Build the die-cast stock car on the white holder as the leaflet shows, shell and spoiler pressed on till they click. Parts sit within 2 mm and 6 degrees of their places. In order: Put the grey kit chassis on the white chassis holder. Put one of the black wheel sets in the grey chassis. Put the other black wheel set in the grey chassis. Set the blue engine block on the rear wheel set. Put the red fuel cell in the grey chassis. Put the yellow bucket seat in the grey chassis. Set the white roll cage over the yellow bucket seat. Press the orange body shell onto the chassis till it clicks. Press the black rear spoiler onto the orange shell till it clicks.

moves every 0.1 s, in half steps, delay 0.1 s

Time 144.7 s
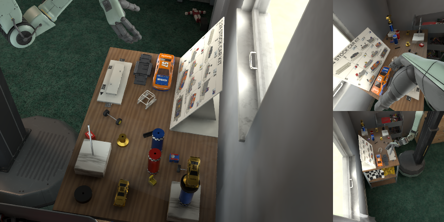C551 R494710532570565528508533406115t519487648i527625649m505626650r484626645e389702495

hold
Rm500498500
Ri497500500m500477498r500488501
Ri495500500m501448482r500451492
Ri493500499m502435455r502429465
Rm502452449r503439437
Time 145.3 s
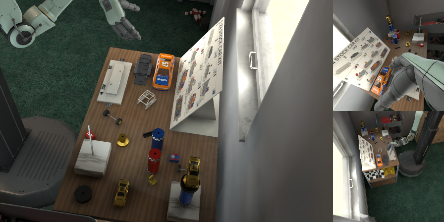C551 R494710532570565528508533406100t519487648i524624649m506587641r483594644e389702495

Rm502478463r503470444
Rm501495485r501494468
Rm501498492
Ri499500500m500500494
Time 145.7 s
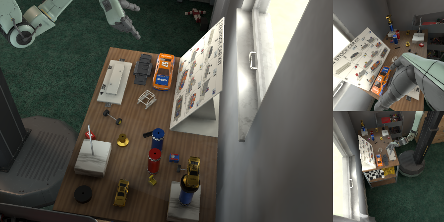C551 R494710532570565528507533406081t520487647i520621650m508553595r486548581e389702495

R503504500498492503500t500503501i500497500
R507510500493478510500t500507501i500494500
R510514500490468515500t500510501i500491500
R510516500489466516500t500511501i500491500
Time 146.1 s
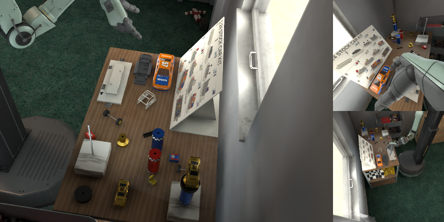C551 R495712532563570533516530406073t520492649i520615650m508553590r486548580e389702494

R510518500489466516500t500511500i500490500
R510516502488466514500t500511500i500489500
R510518502486468512500t500510500i500489500
R510518502484468513500t500510500i500496500
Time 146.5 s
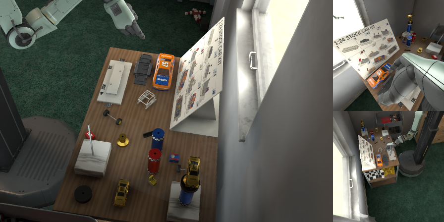C551 R496716533545580540537524410053t520506649i520602650m508553590r486548580e390702494

R510518502484468513500t500509500i500496500
R510520502485468511500t500504500i500494500m500500499r500500499
R510522502483468510500t501519498i502476497m500500497r500500497
R509520504481468509500t500499500i499500500m500499500r501500500
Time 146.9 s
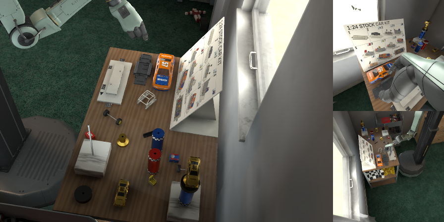C551 R498721533527588539557518420040t520515649i520595650m508553589r486548580e393701494

R509522504481468509500t500506499i500499499m500500501
R511524505483468507500t499492500i499513501r500500501
R510524507481468506500
R508524506479468505500
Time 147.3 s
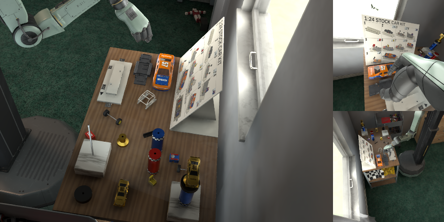C551 R499727534512595530574512434035t519519648i520594650m508553589r487548580e396701495

R508528506480470503500
R508530506480470503500
R507530507479468502500
R507532507478468499500
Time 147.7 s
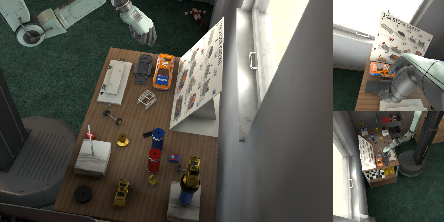C551 R501733535503599516588506452040t519516648i520597650m508553590r487548579e398700496

R507536507478470499500
R507540507480470498500
R507546507481470496500
R504554505481472496500
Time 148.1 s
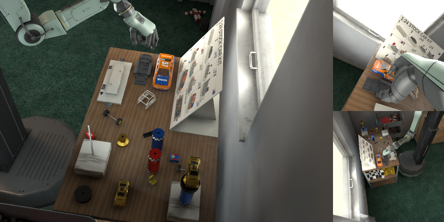C551 R502742536501600500597499474040t519516648i520597650m508553590r487548579e398700497

R502552504486480495500
R500544503492488497500
R500528500497494498500
R500512500
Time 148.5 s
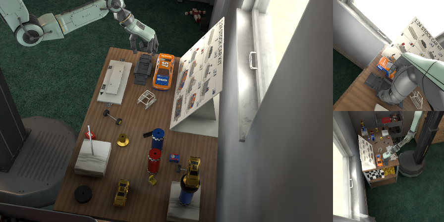C551 R503752536504599491599495488040t519515648i520597650m508553590r487548579e397700497

R500502500
hold
hold
R501514508
R501528516
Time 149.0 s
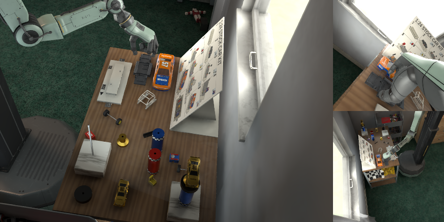C551 R503753536504599491599495488040t519515648i520597650m508553590r487548579e396700496

R500532514
R502530511
R501526506
R500520503
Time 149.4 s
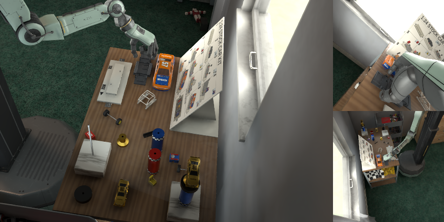C551 R503760539504599491599495488040t519515648i520597650m508553590r487548579e398700498

hold
R500502500
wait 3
Rt500505500i500497500
Rt500507500i500495500
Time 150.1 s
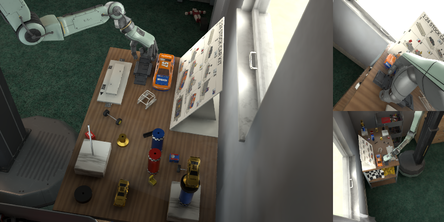C551 R503762540504599491599495488040t519515648i520597650m508553590r487548579e398700498

R500502500
Rt500504500i500495500
Rt500503500i499495500
Ri499500500
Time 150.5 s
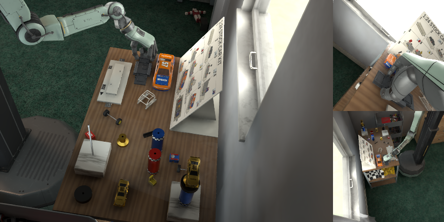C551 R503762540504599491599495488032t519522648i520592650m508553590r487548579e398700498

Rt501504499i501495499m500500499
Rt501511498i502488498m500500496r500500497
Rt502516497i503481497r500500496
Ri502483497m500500496
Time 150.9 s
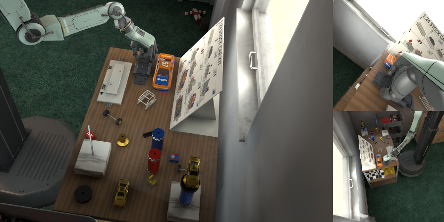C551 R503762540504599491599495488030t519523648i520590650m508553588r487549579e398700498

R499500509t501518497i502482497m500500496r500500497
R494500525500498500500m500500496r500500497
R490500539500494500500i502483497m500500496r500500497
R489500544500492500500m500500496r500501497
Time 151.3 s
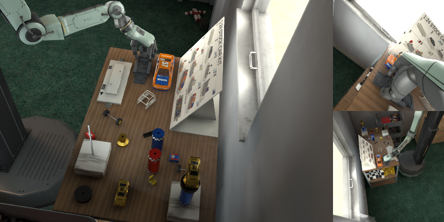C551 R503762542504599491599495489028t519524648i520589650m508553583r487549574e398700499

R490500542500494500500r500501497
R492500536500494500500m500500497r500501497
R496500524m500501497r500501497
hold
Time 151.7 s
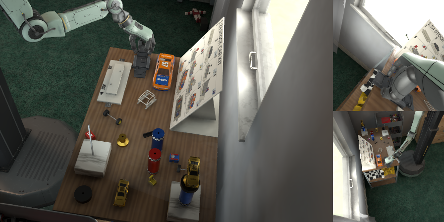C551 R501762551505599491600494494028t519524648i520589650m508553579r487550570e399699502

R500502503
R500502500m500500499r500502498
hold
hold
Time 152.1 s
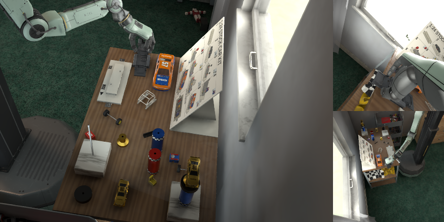C551 R501762552505599491600494494029t519524648i520589650m508554576r486551568e400699502

Rt501509499i501491499r500499500
Rt500501500i500499500r500499501
Rt500499500i500501500
hold
R500500500t500499500i500501500
Rt500499500
Rt500495500i500504500m500500501r500499501
Rt500490500i500509500m500499506r500498505
Rt501489500i500512500m500500507r500499506
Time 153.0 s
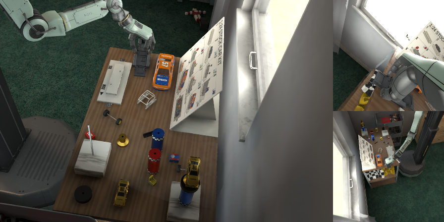C551 R501762552505599491600495494034t519521648i520592650m508554576r486551568e399699502

Rt501489500i500511500m500500507r500499507
Ri500506500m500500507r500499507
Rm500499506
Rm500499505
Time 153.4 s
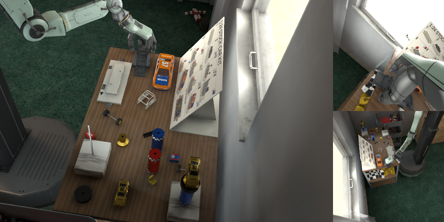C551 R501762552505599491600495494052t520508648i520605650m508553585r487549576e399699502

Rr500500502
R500498490499500502500m500500501r500500501
R500492473496500502500
R498492457494500505500
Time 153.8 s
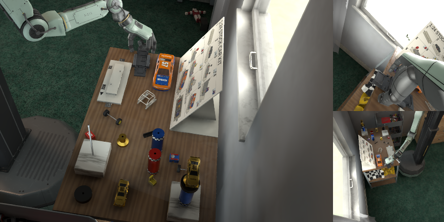C551 R501762552505599491600495494053t520507648i520605650m508552589r487548580e399699502

R498496450491498506500
R499500453491498506500
R499508463494500505500
R499512477496500502500
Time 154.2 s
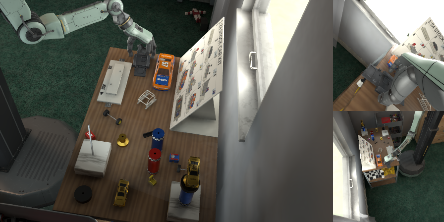C551 R500761541501599485600499496053t520507648i520605650m508552589r487548580e398700499

R500514490497500500500
R501510498
R502504501
hold
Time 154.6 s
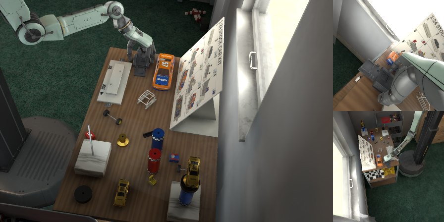C551 R500764538500599483600500495053t520507648i519605650m508552589r487548580e398700498

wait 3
R498502499t500505500i500497500
R497504500t500506500i500496500
hold
Rt500506500i500495500
Rt500506500i500495500
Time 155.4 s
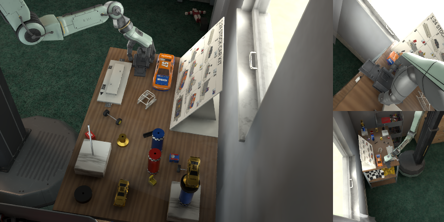C551 R500764538500599483600500495051t519509648i519604650m508552589r487548580e398700498

hold
Rt501505500i501495500
Rt501503500i501497500
Rt501508500i501493500m500500498r500500498
Rt501512500i501488500m500500496r500500496
hold
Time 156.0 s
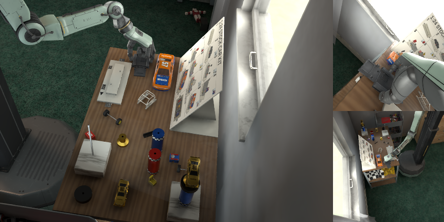C551 R500764538500599483600500495045t518512648i519601650m508552588r487548579e398700498

Rt501513499i501487499m500500496r500500496
Rt502513499m500500496r500500497
Rm500500496r500500497
Rm500500496r500501497
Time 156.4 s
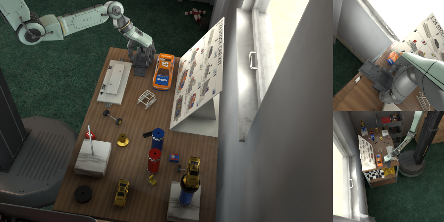C551 R500764538500599483600500495044t518513648i519600650m508552584r487549574e398700498

hold
Rm500500496r500501497
hold
Rm500501497r500501497
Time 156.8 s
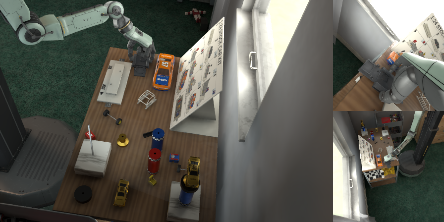C551 R500764538500599483600500496044t518513648i519600650m508552579r487550571e398700498

R501502498
R500486497
R496468495m500501499r500501499
R484452481500502500500
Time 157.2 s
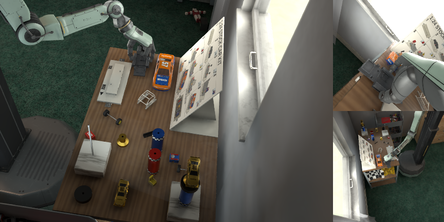C551 R500762538499599483600500496045t519513648i519600650m508553577r487551568e397700498

R470448462
R455456442500504500500
R445466429500506500500
R440478421499506502500
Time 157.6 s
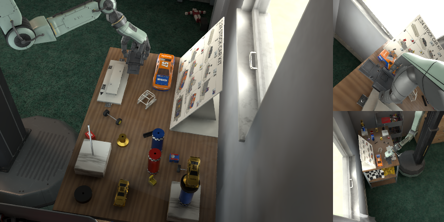C551 R492751529500599484600499493045t519513649i519600650m508554576r487551568e390702493

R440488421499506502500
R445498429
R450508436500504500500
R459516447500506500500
